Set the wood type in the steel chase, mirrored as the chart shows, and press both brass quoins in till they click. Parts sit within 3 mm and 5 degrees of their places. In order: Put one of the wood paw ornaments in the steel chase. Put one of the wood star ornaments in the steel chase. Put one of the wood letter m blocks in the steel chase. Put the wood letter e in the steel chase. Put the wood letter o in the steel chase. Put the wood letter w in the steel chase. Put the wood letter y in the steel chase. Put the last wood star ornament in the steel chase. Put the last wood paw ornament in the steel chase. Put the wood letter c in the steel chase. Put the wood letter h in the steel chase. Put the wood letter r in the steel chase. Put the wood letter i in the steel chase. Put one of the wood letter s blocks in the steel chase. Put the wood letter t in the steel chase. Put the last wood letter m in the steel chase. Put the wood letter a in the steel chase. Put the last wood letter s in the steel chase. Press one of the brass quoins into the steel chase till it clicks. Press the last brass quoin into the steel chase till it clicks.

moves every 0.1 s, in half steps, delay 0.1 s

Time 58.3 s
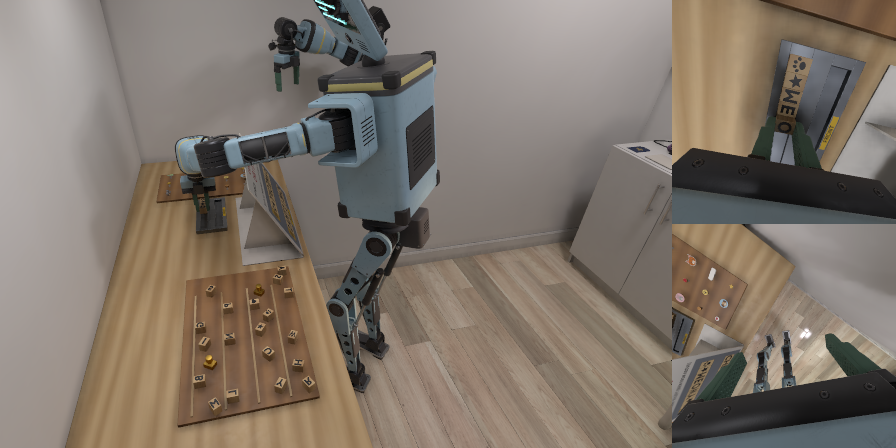C534 R455631681500600500549500587110e521605710 L385711577500600500597500524024e421629513

L499510502
L499506502
L499504502500502500500
L499502502
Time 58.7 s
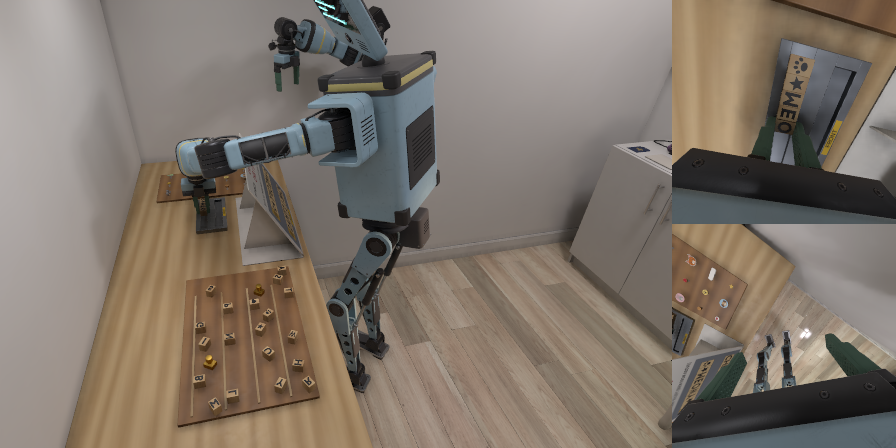C534 R455631681500600500549500587110e521605710 L385712577500600500597500523024e421630513

hold
hold
L500500500500500500512
hold
L500500500
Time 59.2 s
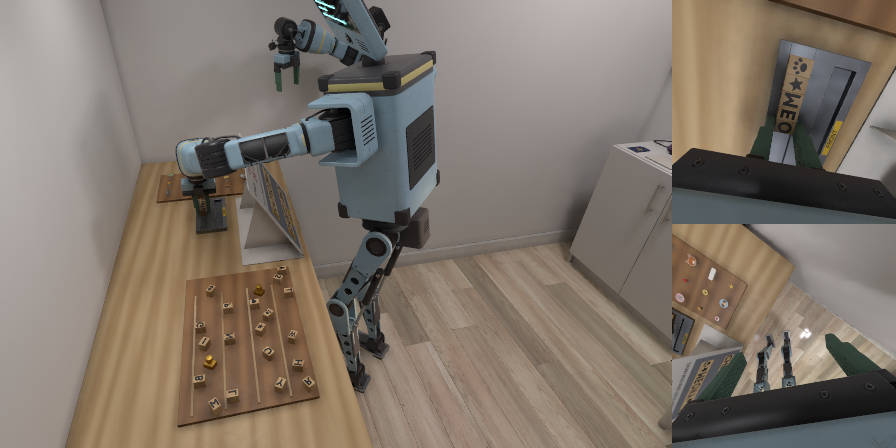C534 R455631681500600500549500587110e521605710 L385713577500600500597500523036e421630514

hold
L500496500
L500490500e498488499
L503470492
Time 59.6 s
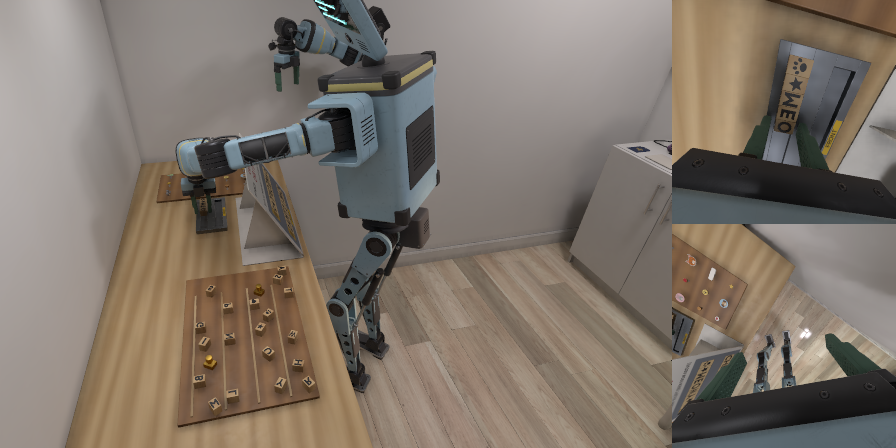C534 R455631681500600500549500587110e521605710 L385712577500600500597500523036e421630514

L507444481
L517438455
L530454424
L539474399
